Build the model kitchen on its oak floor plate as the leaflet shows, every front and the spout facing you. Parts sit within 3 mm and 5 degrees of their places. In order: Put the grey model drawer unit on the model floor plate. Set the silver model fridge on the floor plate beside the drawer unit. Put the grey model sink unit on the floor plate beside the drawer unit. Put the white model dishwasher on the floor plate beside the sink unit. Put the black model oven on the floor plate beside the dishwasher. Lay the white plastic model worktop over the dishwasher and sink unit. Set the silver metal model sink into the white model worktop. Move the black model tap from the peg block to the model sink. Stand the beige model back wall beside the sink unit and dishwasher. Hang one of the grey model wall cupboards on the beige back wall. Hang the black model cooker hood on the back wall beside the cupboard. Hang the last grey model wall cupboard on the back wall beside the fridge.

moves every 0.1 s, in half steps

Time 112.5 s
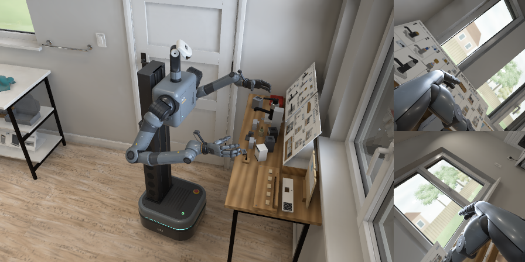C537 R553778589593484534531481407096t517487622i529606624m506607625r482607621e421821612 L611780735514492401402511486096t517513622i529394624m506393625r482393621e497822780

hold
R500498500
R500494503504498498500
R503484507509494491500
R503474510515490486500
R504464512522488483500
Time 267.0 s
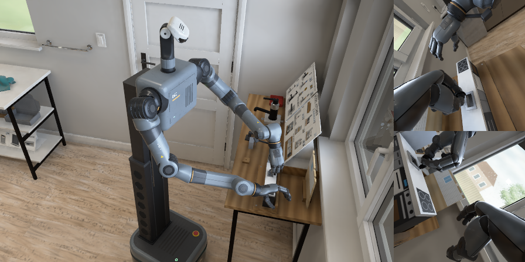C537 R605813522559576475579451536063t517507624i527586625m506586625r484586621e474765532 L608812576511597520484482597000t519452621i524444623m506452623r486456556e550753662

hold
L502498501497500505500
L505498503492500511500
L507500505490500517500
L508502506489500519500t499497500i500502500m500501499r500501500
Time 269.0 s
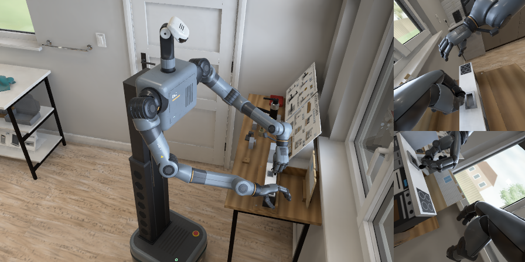C537 R605813522559576475579451536063t517507624i527586625m506586625r484586621e474765532 L610813577485599504487494599000t519451620i524443623m506453623r486457556e554751660

L500502500
L500502500
L500504500
hold
hold
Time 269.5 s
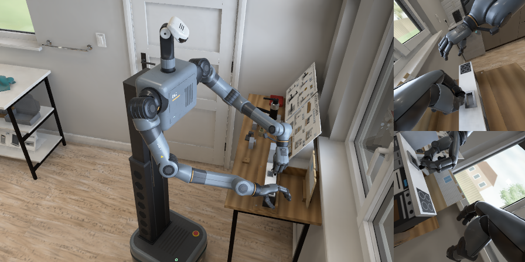C537 R605813522559576475579451536063t517507624i527586625m506586625r484586621e474765532 L610814577485599504487494599000t519451620i524443623m506453623r486457556e554751660

hold
hold
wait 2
Lt499499500i500501500m500500499r500500501
Lt498511502i501493501m500489501r500501504
Lt498524503i501486501m500481502r500502508
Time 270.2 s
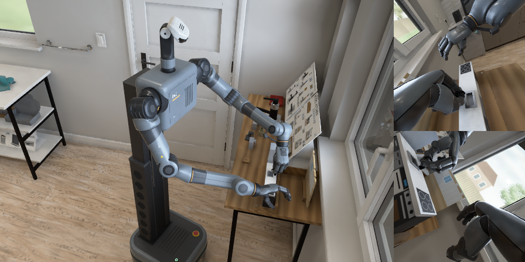C537 R605813522559576475579451536063t517507624i527586625m506586625r484586621e474765532 L610814577485599504487494599000t519454621i525440624m506449622r487458559e554751660

Lt498526503i502483501m500477502r500500507
L498500499498500499500t499522501i501485500m500480502r500500506
R501500498 Lt500512500i501489500m500478502r500501503
Li500497500m500490501
Li500501500m500497500r500501501
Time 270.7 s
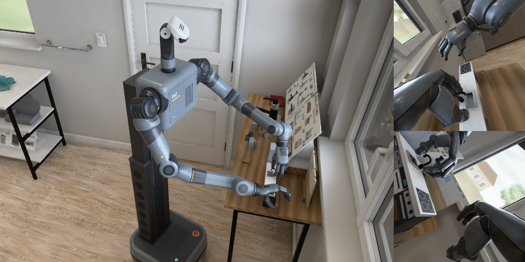C537 R606813522559576475579451536063t517507624i527586625m506586625r484586621e474765532 L610814577486599504487495599042t517481623i526423624m506422624r487460566e553751660

Lm500502500
hold
hold
hold
hold
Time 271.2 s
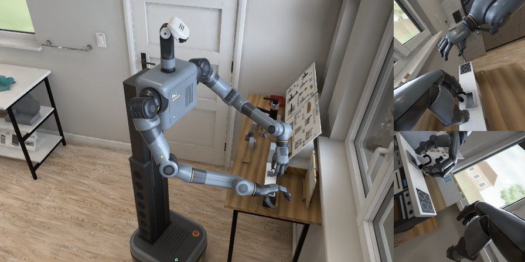C537 R606813522559576475579451536063t517507624i527586625m506586625r484586621e474765532 L610814577486599503487495599041t517482623i526425624m506425624r487460567e553751660

hold
R494500501 L500496500
R470496504504500498500 L503476500500498500500
R442492503511502495500 L508454499500496500500
R414488503516504494500 L514442498498492499500
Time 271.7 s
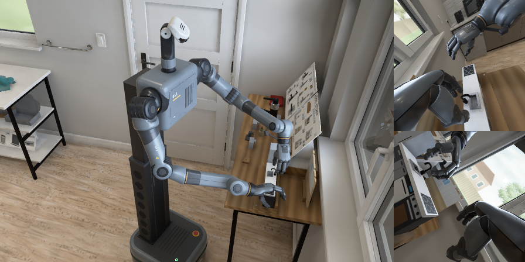C537 R598812523561576478578447533063t517507624i527586625m506586625r484586621e467767531 L612807577486599503485495599041t517482623i526425624m506425624r487460567e554750661

R398486506517506493500 L518442496497488500500
R391486506517506493500 L514462498
R393486505517506493500
R395486506519506494500
R394486508520506492500
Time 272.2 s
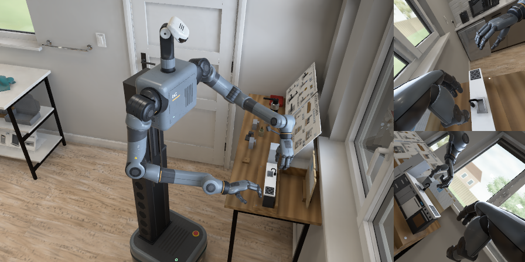C537 R569807525565575487576438519063t517507624i527586625m506586625r484586621e437770534 L614801576485599501480496598041t517482623i526425624m506425624r487460567e556749662

R392486507519506491500
R391486506519506491500
R391486506517506493500
R393488505517506493500
R405490506517506493500 L500500500500498500500
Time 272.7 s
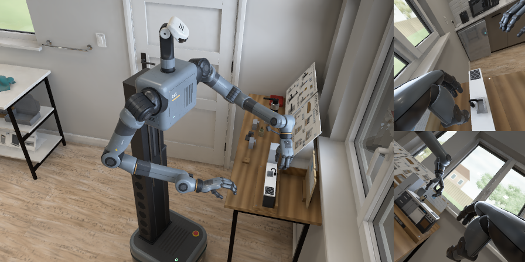C537 R540803528569572496572431504063t517507624i527586625m506586625r484586621e410762543 L614801576485599501480496598041t517482623i526425624m506425624r487460567e556749662

R419490504515504493500
R452494502510502497500
hold
hold
hold
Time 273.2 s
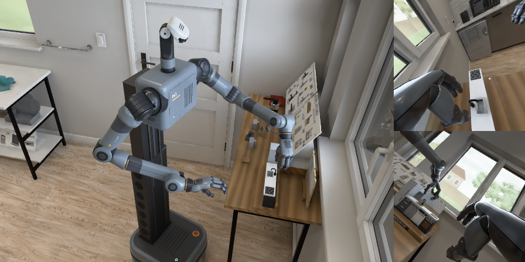C537 R532802528571570499570429499063t517507624i527586625m506586625r484586621e401756546 L614801576485599501479496598041t517482623i526425624m506425624r487460567e555749662

R500500500
hold
Lt500501501i500499501
Lt500507501i501491502m500495501r500501505
Lt500518501i501484502m500485502r500499524
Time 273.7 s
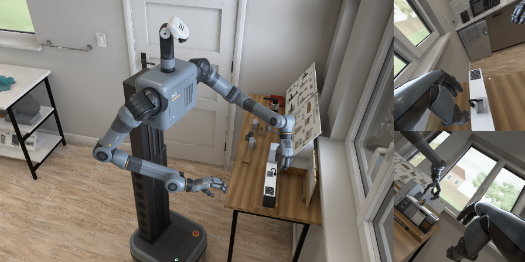C537 R532802528571571499570429499063t517507624i527586625m506586625r484586621e401756546 L614801576485599501479496598049t517486624i527419626m506422625r487461570e555749662

Lt500525499i502475499m500477501r499473549
Lt500524497i502478497m500476500r495439547
Lm500482498r495441528
Lr496459505
Lr498484498
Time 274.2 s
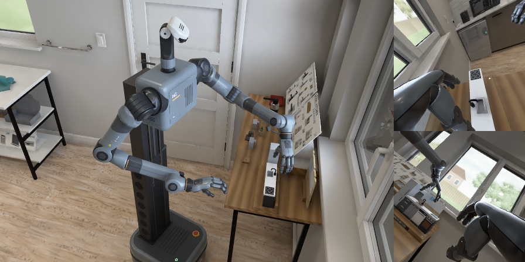C537 R532802528571571499571429499063t517507624i527586625m506586625r484586621e401756546 L614801576485599501479496598096t517512622i529394623m506393624r483398622e555749662

Lm500499500r499492499
L503498500500498500500t500490502i500503501m500504500r500503500
L514490498500490500500t500484502i499508501m500510500r501510500
L528482495497480500500t500483501i499513501m500513500r501511500
L539478493496470502500t500487500i499513500m500513500r501511500
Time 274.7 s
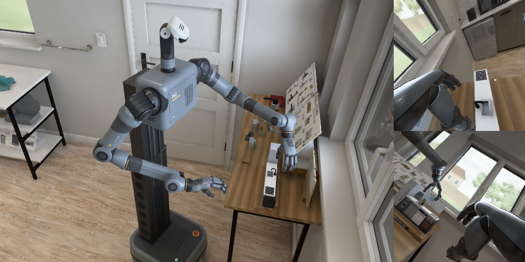C537 R532802528571571499571429499063t517507624i527586625m506586625r484586621e401756546 L617799576485599499472496596080t517498624i528403625m506402624r483403621e556749662

L547476492496466502500t500488500i499512500m500513500r501511500
L550478491494464501500t500486500i499512500m500512500r501511500
L549478490494462501500i499512500m500512500r501511500
L547478492497462500500i499512500m500512500r501512500
L547478492496464499500i499511500m500512500r501512500
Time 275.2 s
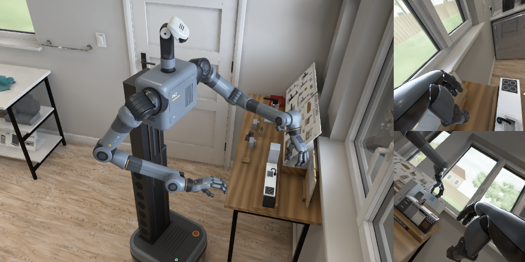C537 R532802528571571499571429499063t517507624i527586625m506586625r484586621e401756546 L630793573485598491442499581044t517482623i526422625m506421624r485421621e557749657

L547478492496464499500t500498500i500505500m500505500r500505500
L546480491494464501500t500498500i500504500m500504500r500504500
L549478490496462499500t500497500
L547478492497462500500t500499500m500501500
L547478492496464499500t500493499i500505499m500502500
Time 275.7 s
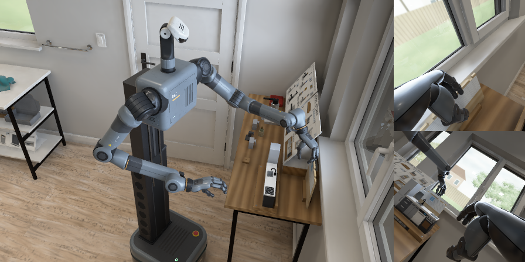C537 R532802528571571499571429499063t517507624i527586625m506586625r484586621e401756546 L643787571488598482418501557033t517479624i526429625m506429624r485428621e560748650

L546478491494464501500t500498500i500501500m500501500
L546478491494464501500i500499500
L543480491497466500500t500502500m500499500
L536484494498472499500
L526488494498478499500t500501500
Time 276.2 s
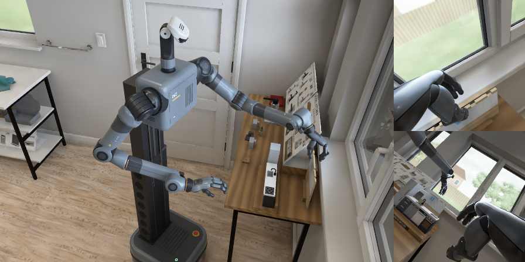C537 R532802528571571499571429499063t517507624i527586625m506586625r484586621e401756546 L655782568494597475404501527032t517477623i526429625m506429624r485428621e562746641

L514494498498488499500
L504498501
hold
hold
hold
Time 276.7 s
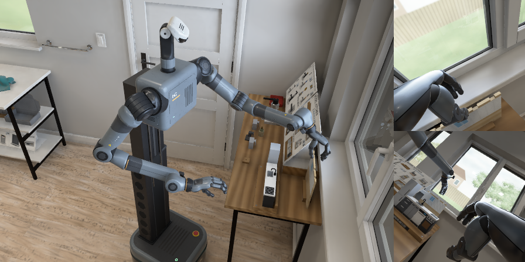C537 R532802528571571499571429499063t517507624i527586625m506586625r484586621e401756546 L656781568496597475403502523032t517478623i526429625m506429624r485428621e563746640

L501526498500498500500
L501554498
L500564500
L502556501
L502550501
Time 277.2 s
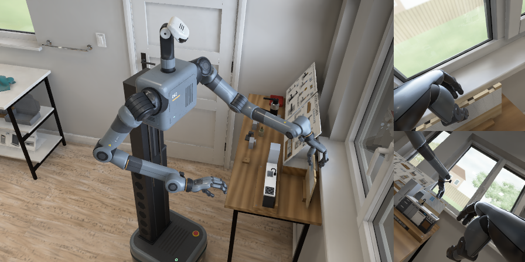C537 R532802528571571499571429499063t517507624i527586625m506586625r484586621e401756546 L657793568496597475403501523032t517478623i526429625m506429624r485428621e561748637

L499540502
L499522502
hold
L500500500
Lt500498500i500502500m500502500r500504500
Lt500496500i500505500m500505500r501506500
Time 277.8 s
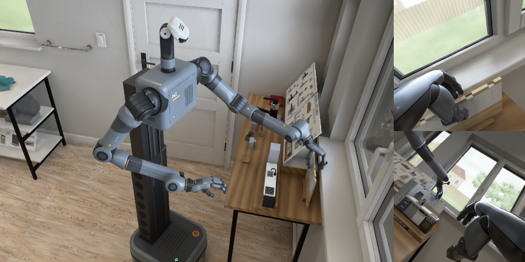C537 R532802528571571499571429499063t517507624i527586625m506586625r484586621e401756546 L657799568496597474403502523031t517477623i526430625m506429624r485429621e560748636

Lt500496500
Lt500496500i500505500m500505500r501506500
Lt500497500i500505500m500505500r501506500
Lt500497500i500505500m500505500r501506500
Lt500497500i500505500m500505500r501506500
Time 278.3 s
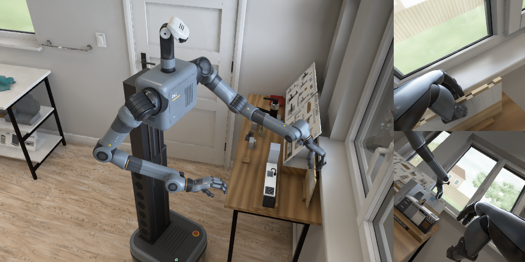C537 R532802528571571499571429499063t517507624i527586625m506586625r484586621e401756546 L657799568496597475403502523018t517472623i525438625m506437624r486439621e560748636

Lt500496500i500505500m500505500r501506500
Lt500496500i500505500m500505500r501506499
Lt500496500i499505500m500505500r501506499
Lt500496500i499505500m500505500
Lt500501500i499505500m500505500r500501500
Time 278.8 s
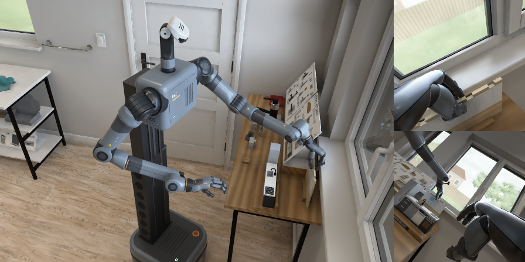C537 R532802528571571499571429499063t517507624i527586625m506586625r484586621e401756546 L657799568496597475403502523007t517468624i524445625m506445625r487446621e560748636

Lt500496499i500502499m500501500r500501499
Lt501486496i500506497m500502498r500502499
Lt502477492i499509495m500503497r500503499
Lt503476491i499511495m500505497
Li499513495m500506497r500504498
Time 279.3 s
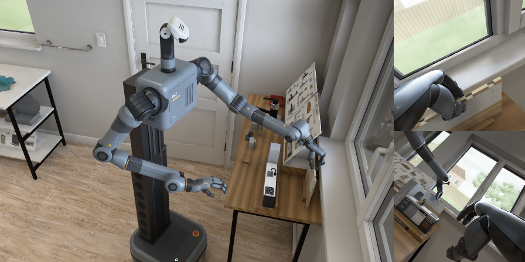C537 R532802528571571499571429499063t517507624i527586625m506586625r484586621e401756546 L657799568496597475403502523003t517465623i524446624m506446624r487446621e560748636

hold
hold
L500474500
L498448499
L493432495
L481432492500502500500
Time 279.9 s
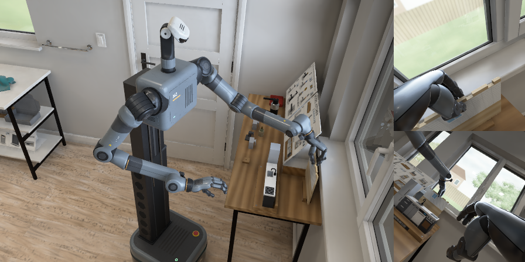C537 R532802528571571499571429499063t517507624i527586625m506586625r484586621e401756546 L656790568496597474403502523003t517465623i524446625m506446624r487447621e561748638

L455444480502506501500
L428460471500508503500e484516523
L408472471499508502500
L400474478499506502500
L396472495498500503500
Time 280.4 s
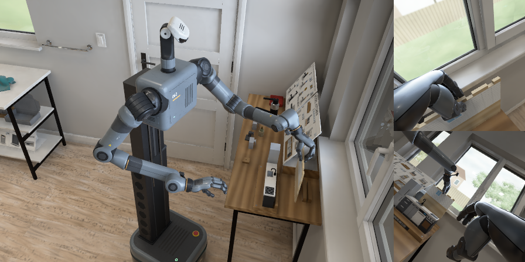C537 R532802528571571499571429499063t517507624i527586625m506586625r484586621e401756546 L635779562494596474404501528003t517465623i524446625m506446624r487447620e555753644

L399474511496496502500
L412490524494494501500
L431510525496492502500
L461532514498494503500
L486544500
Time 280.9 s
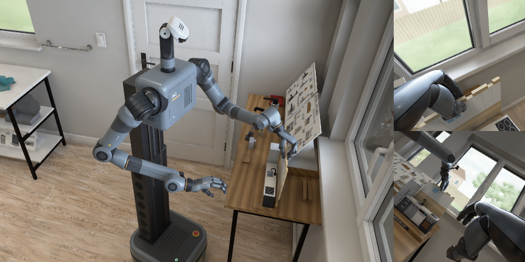C537 R532802529571570499570429499063t517507624i527586625m506586625r484586621e401756546 L617781566495595471402501522003t517465623i524446625m506446624r487447620e542761653

L499532494
L501514496
hold
hold
hold
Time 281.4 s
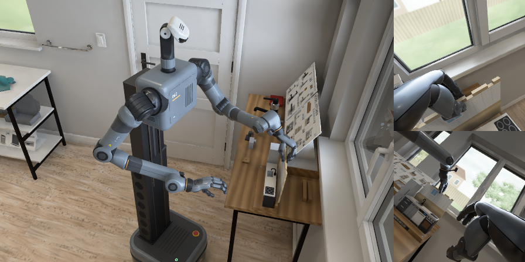C537 R532802528571571499571429499063t517507624i527586625m506586625r484586621e401756546 L617784565494596471403501522003t517465623i524446625m506446624r487447620e541762653

hold
hold
hold
hold
L496498502
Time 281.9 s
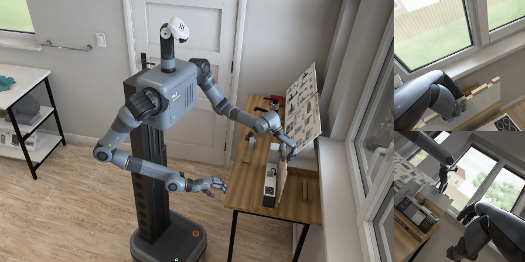C537 R532802528571571499571429499063t517507624i527586625m506586625r484586621e401756546 L617784565494596471403501522003t517465623i524446625m506446624r487447620e541762653

L493500503498502499500
L490502503
L489500502498504499500
L488500504497504498500
L488502504i499514494m500505498r500502499
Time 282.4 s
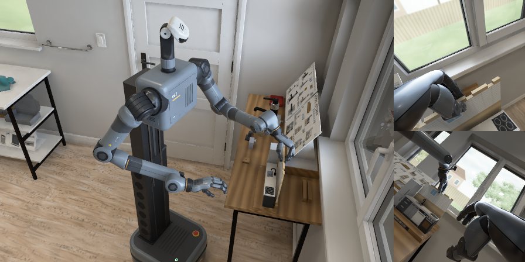C537 R532802528571571499571429499063t517507624i527586625m506586625r484586621e401756546 L615785566495595469403503525003t517465623i524446625m506446624r487447620e538763655

L489502505498502499500
L489500502497504498500
L490504503
L496506502
L499508502
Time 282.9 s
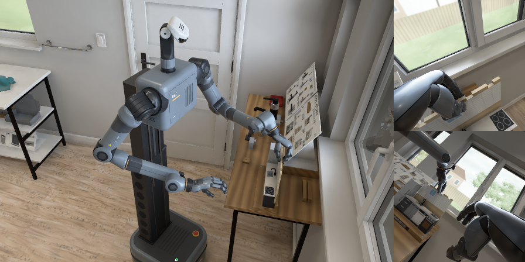C537 R532802528571571499571429499063t517507624i527586625m506586625r484586621e401756546 L613786567496595468404504526003t517465623i524446625m506446624r487447620e536763657

L500510500
L500510500
L500508500
L500508500
L497508500
